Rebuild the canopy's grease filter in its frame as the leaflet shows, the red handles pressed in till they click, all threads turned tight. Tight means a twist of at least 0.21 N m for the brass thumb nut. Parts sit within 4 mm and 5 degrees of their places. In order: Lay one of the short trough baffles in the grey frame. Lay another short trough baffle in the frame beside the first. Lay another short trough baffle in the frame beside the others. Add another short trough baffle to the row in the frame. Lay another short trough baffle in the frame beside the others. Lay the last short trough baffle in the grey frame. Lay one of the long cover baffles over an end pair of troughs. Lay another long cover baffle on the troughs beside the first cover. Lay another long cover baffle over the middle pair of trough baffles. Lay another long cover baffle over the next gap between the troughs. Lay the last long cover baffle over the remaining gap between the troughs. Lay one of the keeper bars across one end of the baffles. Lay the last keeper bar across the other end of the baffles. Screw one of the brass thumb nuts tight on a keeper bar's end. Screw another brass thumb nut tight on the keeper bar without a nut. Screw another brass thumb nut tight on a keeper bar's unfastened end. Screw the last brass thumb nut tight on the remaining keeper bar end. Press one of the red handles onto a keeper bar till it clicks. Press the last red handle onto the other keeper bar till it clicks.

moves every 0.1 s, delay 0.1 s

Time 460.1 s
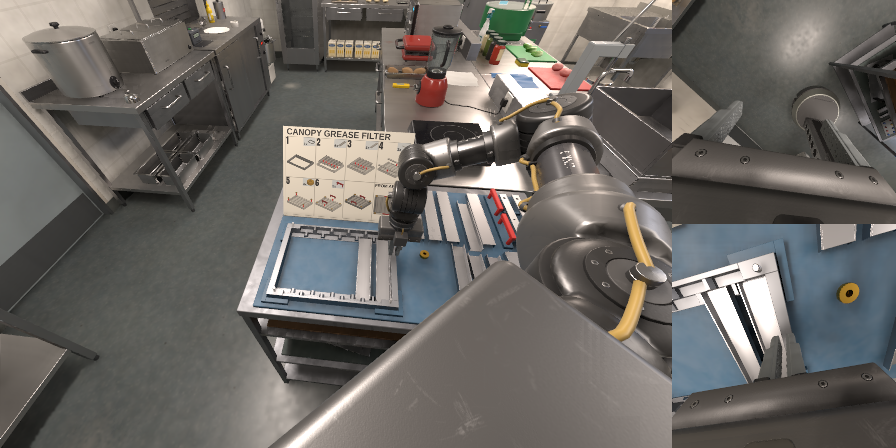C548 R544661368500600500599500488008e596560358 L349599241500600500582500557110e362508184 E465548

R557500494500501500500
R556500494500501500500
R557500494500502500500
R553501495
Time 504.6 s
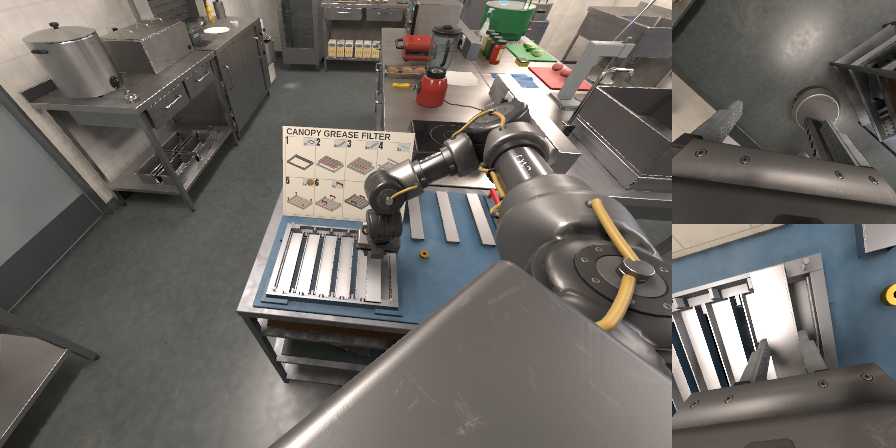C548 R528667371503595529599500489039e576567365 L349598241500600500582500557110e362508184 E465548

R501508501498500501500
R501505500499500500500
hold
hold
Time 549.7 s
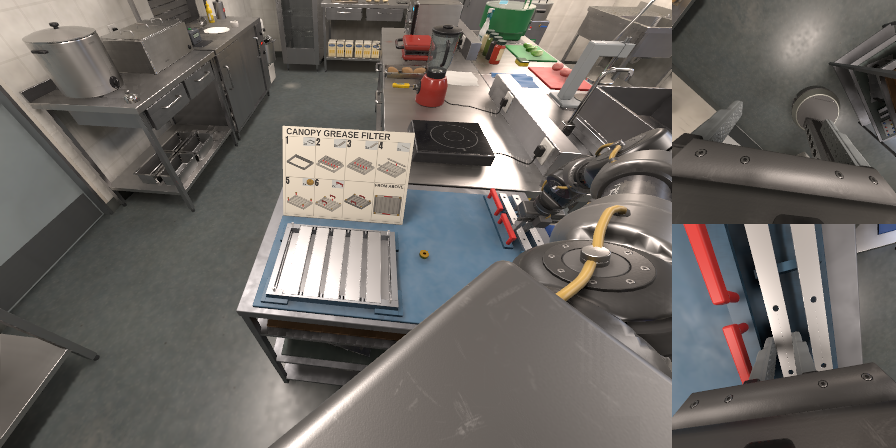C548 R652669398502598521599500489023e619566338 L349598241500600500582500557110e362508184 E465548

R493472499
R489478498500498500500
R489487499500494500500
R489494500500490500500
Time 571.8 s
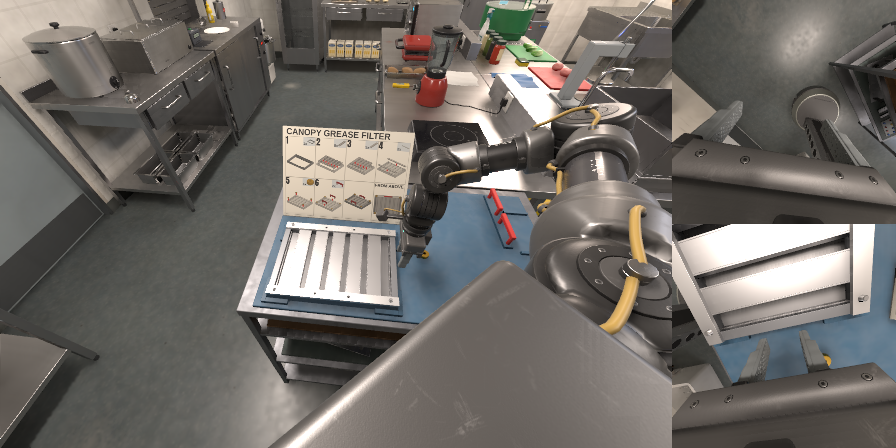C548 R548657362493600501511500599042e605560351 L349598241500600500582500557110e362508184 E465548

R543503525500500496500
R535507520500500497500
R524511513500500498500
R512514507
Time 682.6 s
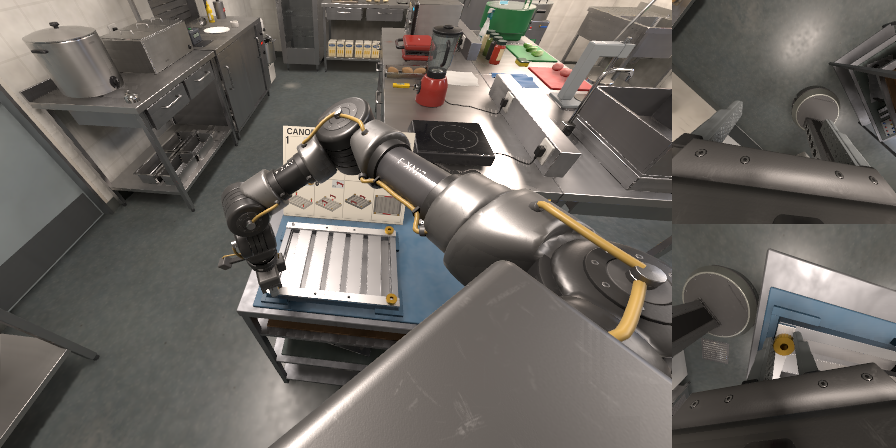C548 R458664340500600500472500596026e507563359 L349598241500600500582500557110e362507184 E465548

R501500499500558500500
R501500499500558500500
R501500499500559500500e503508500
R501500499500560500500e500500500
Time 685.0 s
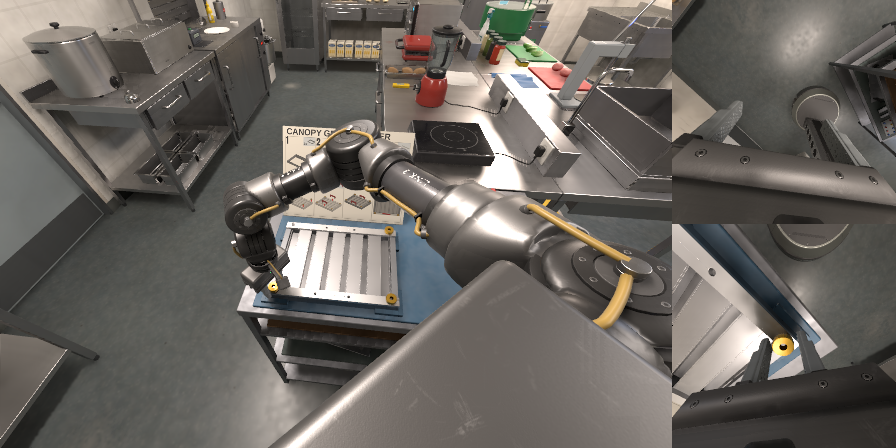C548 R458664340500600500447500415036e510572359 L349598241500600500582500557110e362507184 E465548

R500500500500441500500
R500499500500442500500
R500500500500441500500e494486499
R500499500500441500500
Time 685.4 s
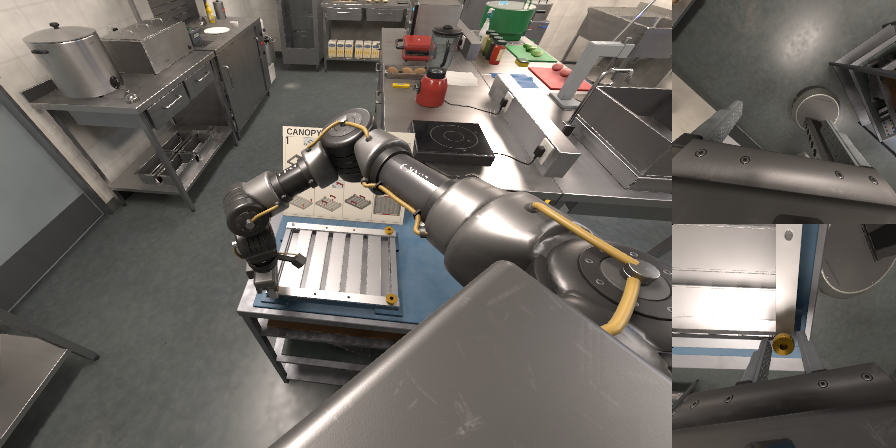C548 R458664341500600500515500401036e508567359 L349599241500600500582500557110e362507184 E465548

R501500500500441500500
R501500500500441500500
R500500500500442500500e493485497
R499499500500441500500
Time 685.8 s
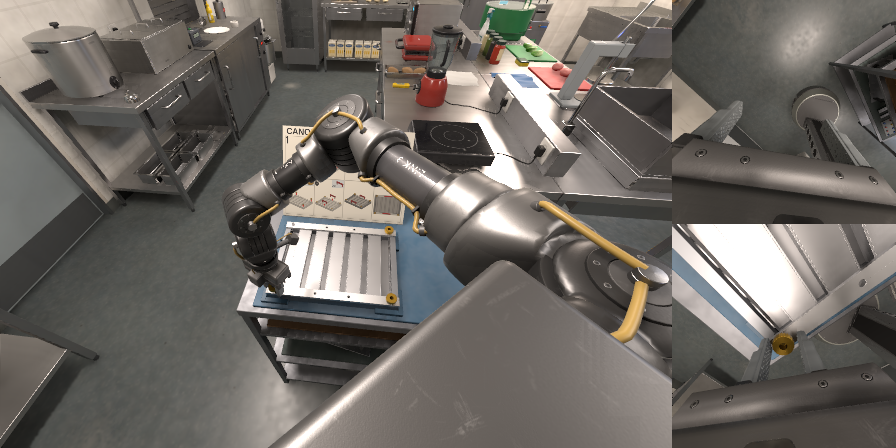C548 R458664340500600500584500446036e505561358 L349598241500600500582500557110e362507184 E465548

R500499500500441500500e494490497 Le500500501
R501500500500441499500e497496498
R500500500500441500500e499499500 Le500500500
R500500501500441500500e500498500 Le500500499
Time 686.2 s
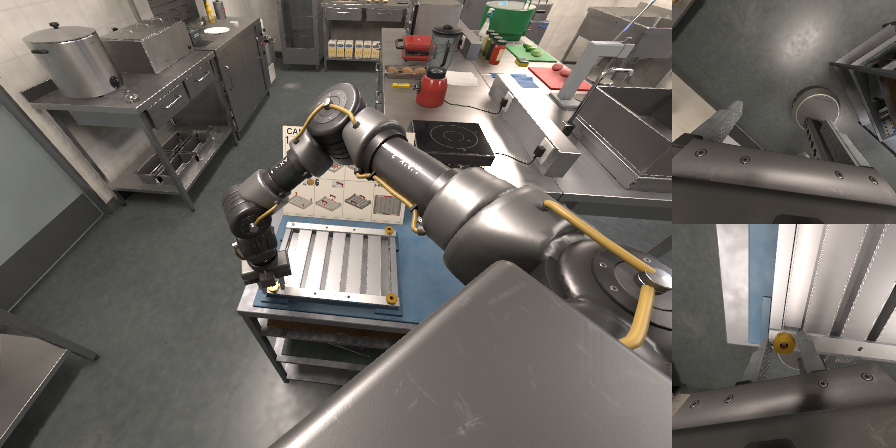C548 R458664340500600500594500535036e503557357 L349598241500600500582500557110e362507184 E465548

R501500500500441500500e500499500
R500499500500441500500e499499500
R500500499499441500500e501503501
R500500500500441500500
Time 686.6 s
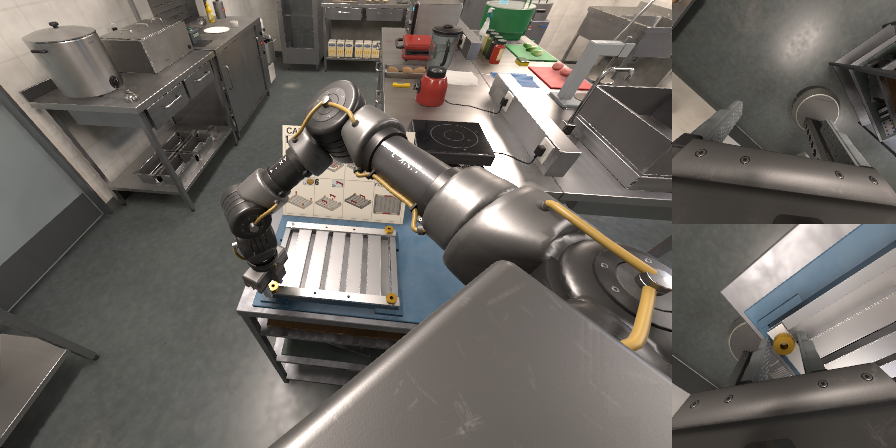C548 R458664340500600500536500593036e503556357 L349598241500600500582500557110e362507184 E465548

R501501500500441500500e500501500
R500499500500441500500e501501500 Le499503499
R500500500500441500500e501503501
R500500500500441500500e499500500
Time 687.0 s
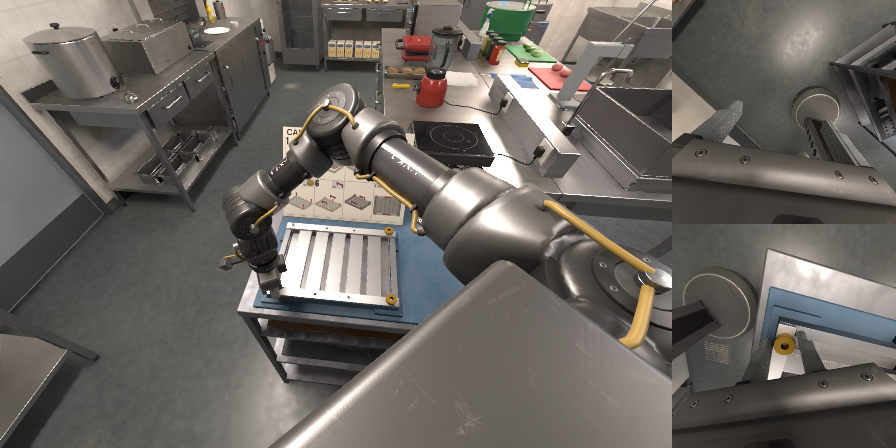C548 R458665340500600500455500589036e503557357 L349599241500600500582500557110e362508184 E465548

R500499500500441500500e499499500
R501500500500441499500
R500500500500444500464
R500500500500463500500
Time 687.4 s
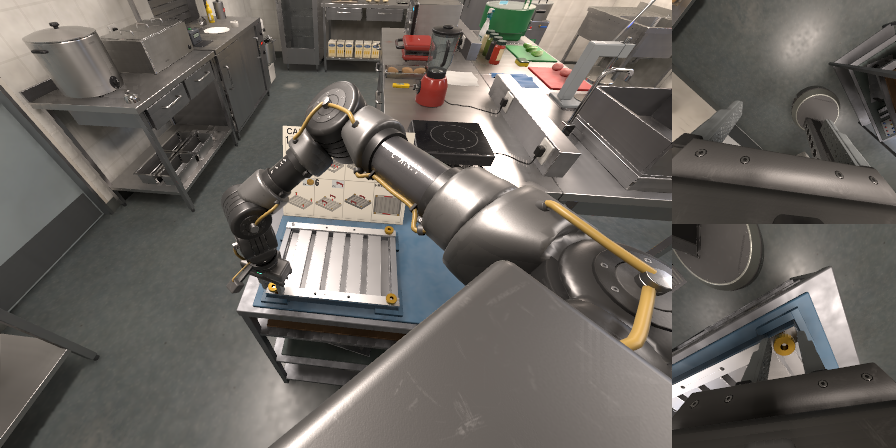C548 R458664340500600500404500526036e502556357 L349598241500600500582500557110e362508184 E465548

R500499500500485500500
R500499500
hold
hold
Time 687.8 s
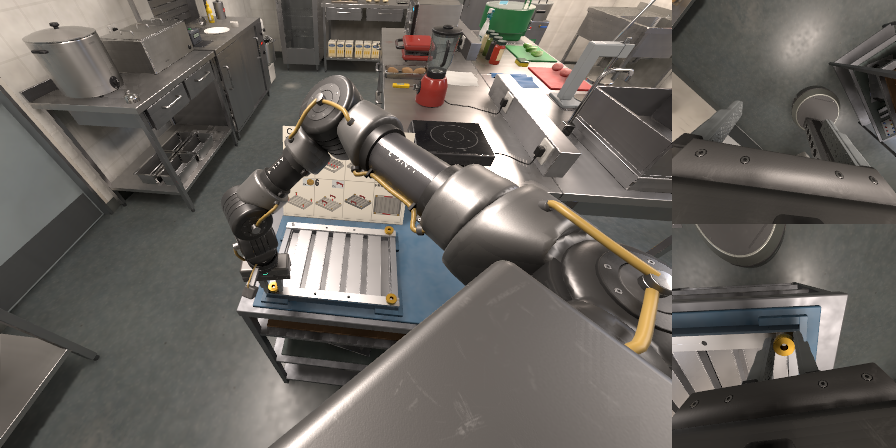C548 R458664340500600500400500493027e501554356 L349598241500600500582500557110e362508184 E465548

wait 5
R500498500
hold
hold
R500499500
R500499500500504500500
R500499500500521500500
R500499500500541500500
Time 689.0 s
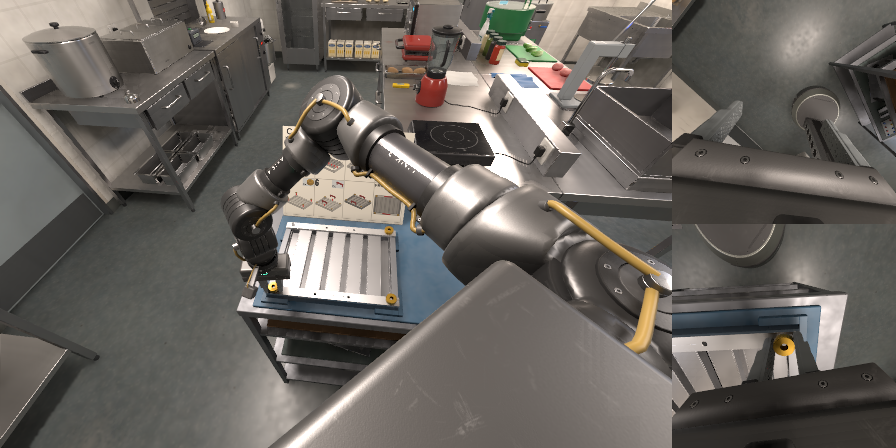C548 R458664340500600500400500494027e501554356 L349598241500600500582500557110e362508184 E465548

R500499500500552500500
R500499500500554500500
R500499500500554500500
R500499500500554500500
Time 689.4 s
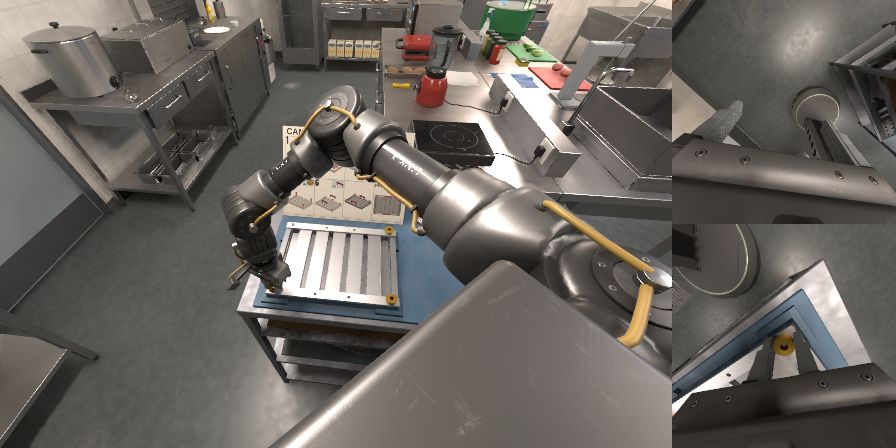C548 R458664340500600500418500557027e504558357 L349598241500600500582500557110e362508184 E465548

R500499500500554500500
R501499500500554501500
R501499499500554501500
R501499499500554500500
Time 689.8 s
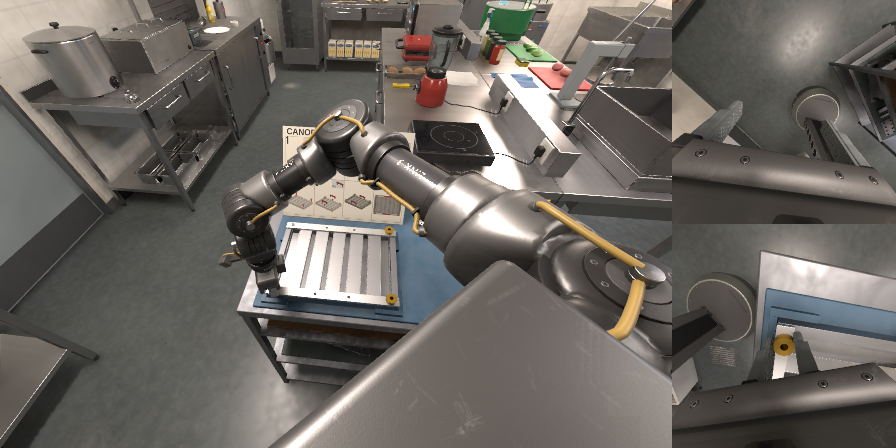C548 R458664340500600500481500598027e507564359 L349598241500600500582500557110e362508184 E465548

R501499499500554500500
R501499499500554500500
R501499499500555500500e503509500
R501499499500554500500e500501500
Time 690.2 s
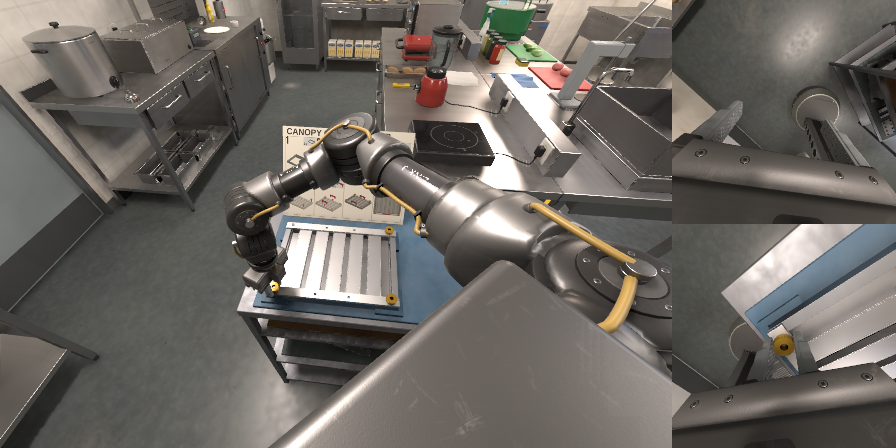C548 R458664340500600500554500584027e509570359 L349598241500600500582500557110e362508184 E465548

R501500499500554500500e499499500
R500500498500554500500
R500500498500554500500e500499500
R500500498500554500500
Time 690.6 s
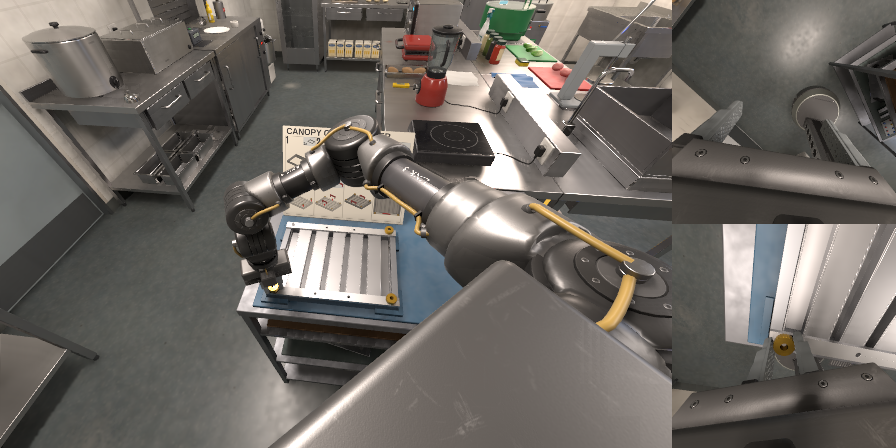C548 R458664341500600500597500523027e510571359 L349598241500600500582500557110e362508184 E465548

R500500498500554500500e499496500
R500500498500552500500
R500500498500542500500
R500499498500530500500e502504500
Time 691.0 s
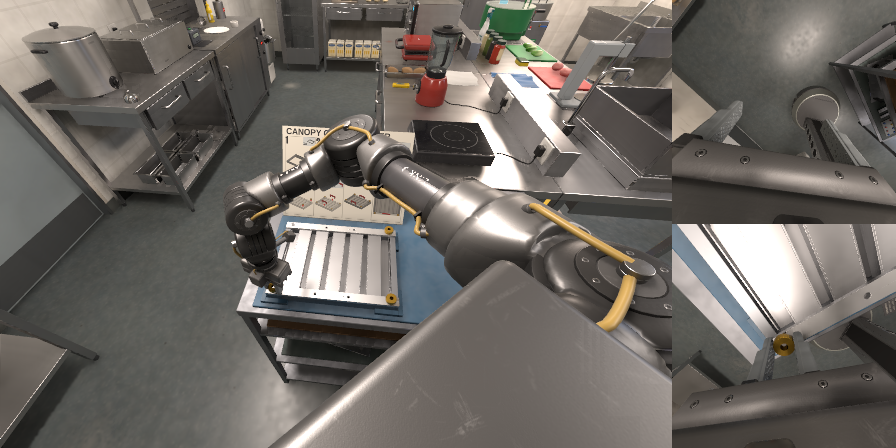C548 R458664341500600500590500457027e509570359 L349598241500600500582500557110e362508184 E465548

R500499498500524500500e498495500
R499499499500523500500e498493500
R499499499500523501500
R499499499500522501500
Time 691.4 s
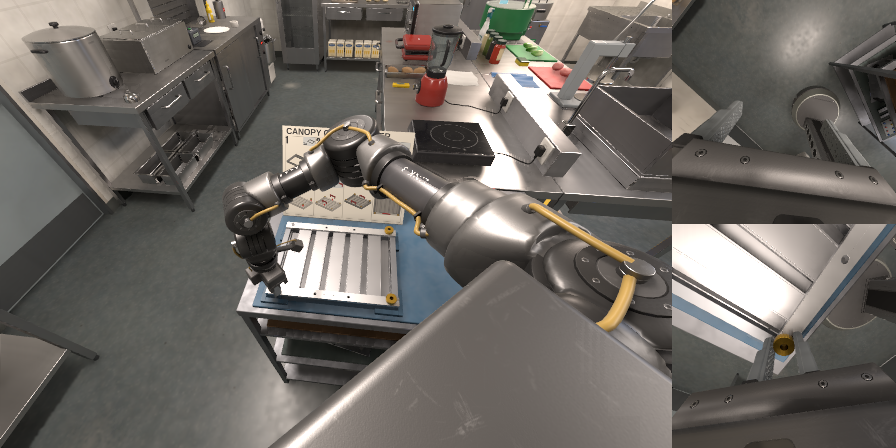C548 R458664341501600500560500420027e509570359 L349598241500600500582500557110e362508184 E465548

R500499499500522500500
R500499499500522500500e499497500
R500499499500523500500e497492500
R501499499500522500500
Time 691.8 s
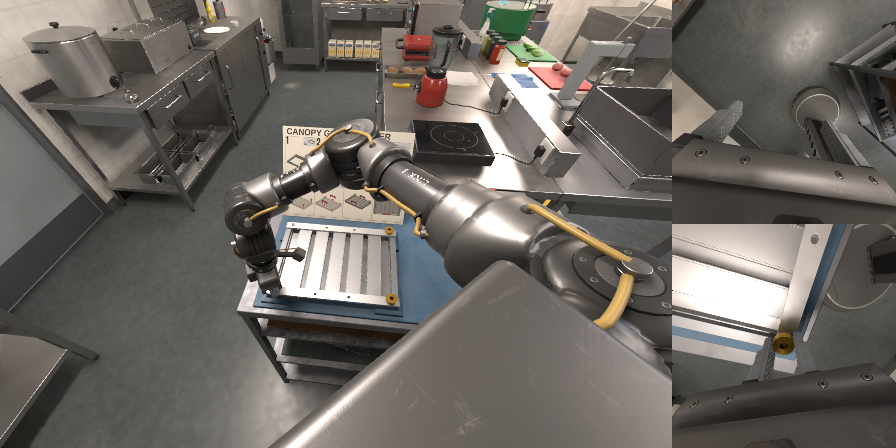C548 R458665340500600500533500406026e509571359 L349598241500600500582500557110e362508184 E465548

R501499499500517500500
R501499499500512500500
R500500500500496500500
hold
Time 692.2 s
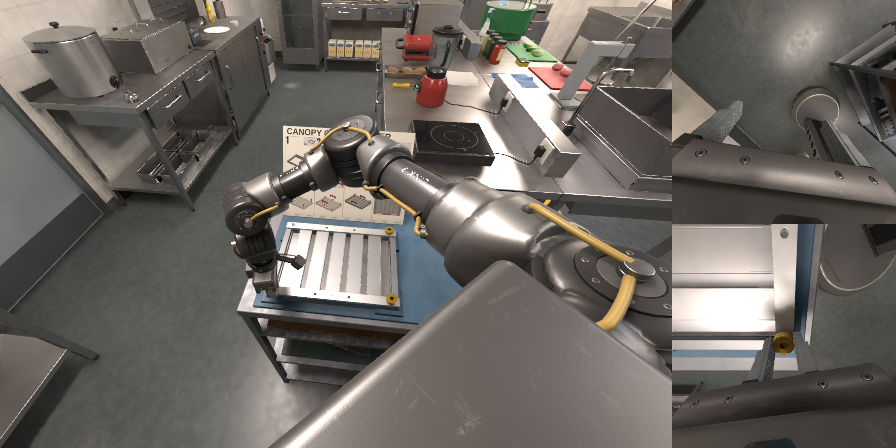C548 R458664340500600500510500401026e509570359 L349599241500600500582500557110e362508184 E465548

hold
hold
hold
R501500500500502500500
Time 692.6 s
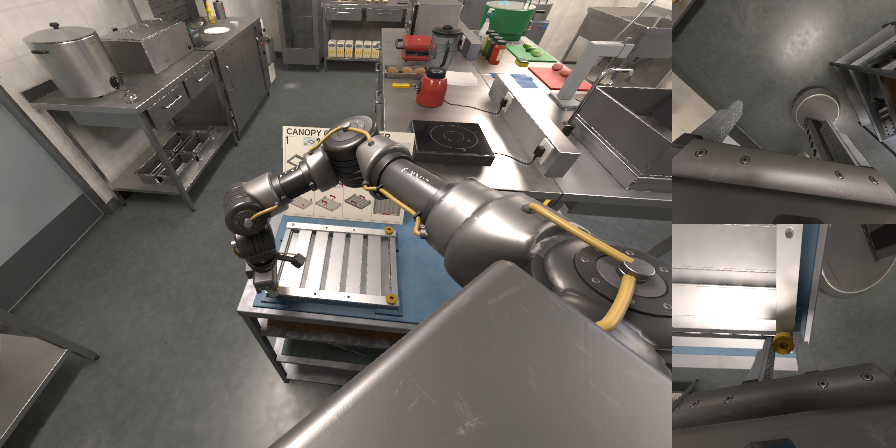C548 R457665341500600500516500401026e509570359 L349598241500600500582500557110e362508184 E465548

R501500500500505500500
R501500500500505500500
hold
hold
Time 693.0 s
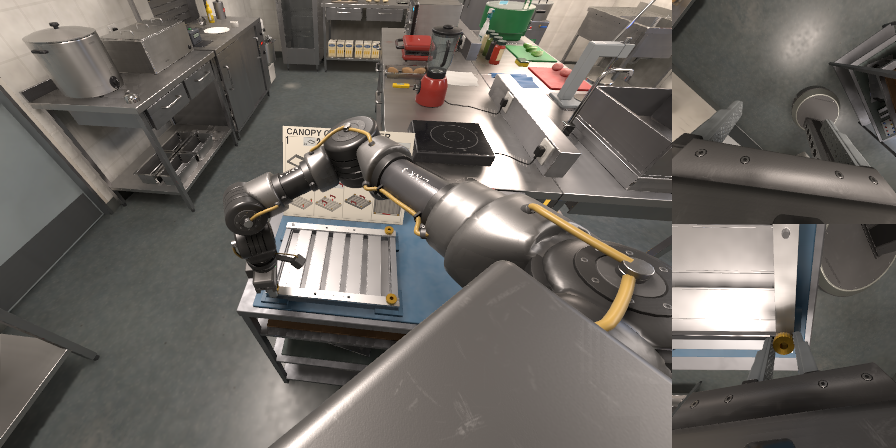C548 R458665341500600500513500401026e509570359 L349598241500600500582500557110e362508184 E465548

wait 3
R501501499
hold
hold
R501501499500504500500
R501501499500507500500
R501501499500507500500
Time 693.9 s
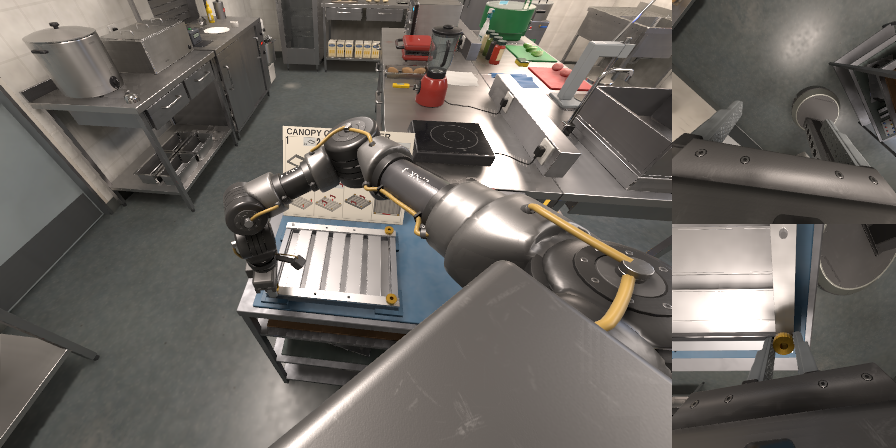C548 R458665341500600500509500400026e509571359 L349598241500600500582500557110e362508184 E465548

hold
hold
R501501499500501500512
hold
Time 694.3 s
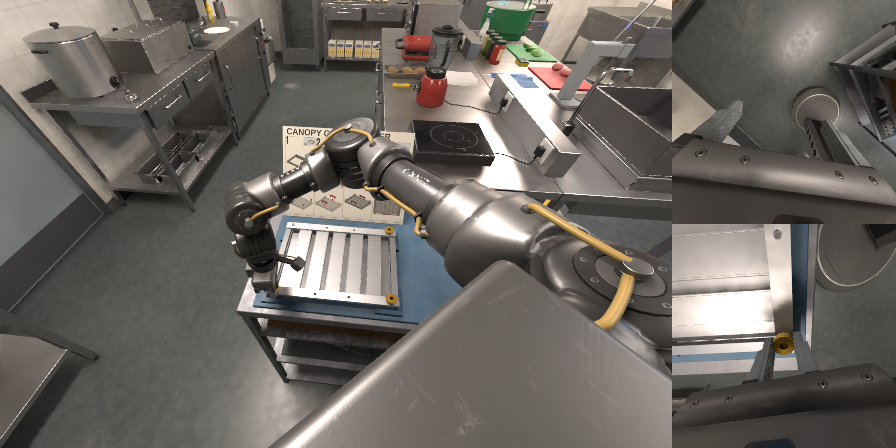C548 R458665341500600500506500400026e509571359 L349598241500600500582500557110e362508184 E465548

hold
hold
R500498500
R500490500e499486502
R502482500e498476503
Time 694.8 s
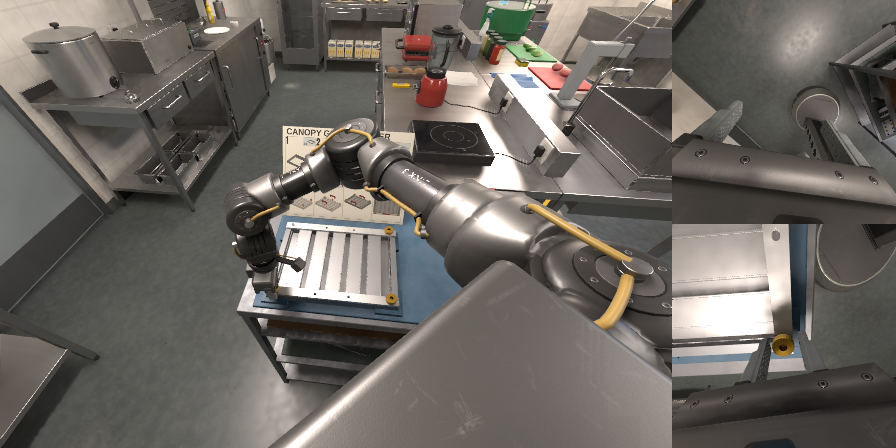C548 R458665340500600500505500400038e509571359 L349598241500600500582500557110e362508184 E465548

R509482500500499500500e503477505
R518488498500496500500e514486508
R530494498500491500500e524494511
R540496498500486500504
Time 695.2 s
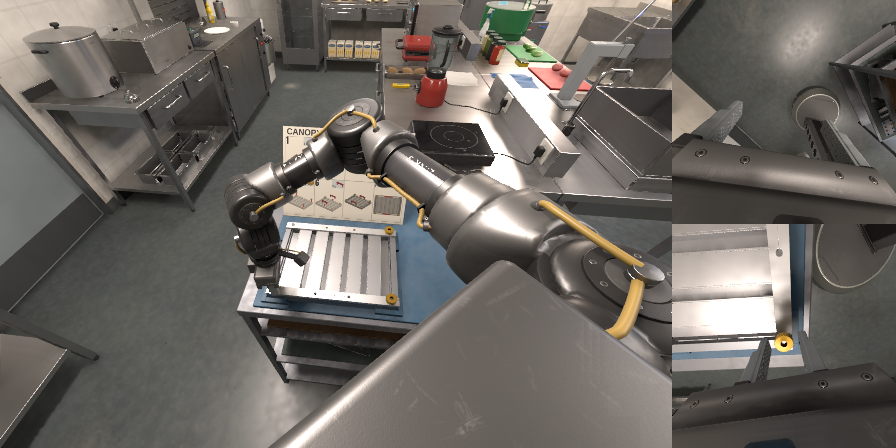C548 R461659340500600501507501400038e512563361 L349599241500600500582500557110e362508184 E465548

R550499497500483499500
R556500495500482499500
R558500495499482500500
R558500495499482500500
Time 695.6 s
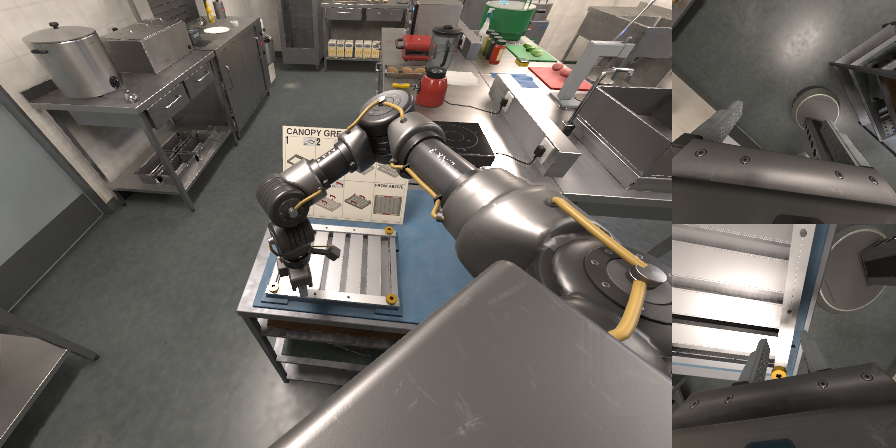C548 R480658339500600501529501404042e526562366 L349598241500600500582500557110e362508184 E465548

R558500495500482499500
R558500495500482499500e550499504
R559500495500482499500e554498502
R559500495499482500500e558499496
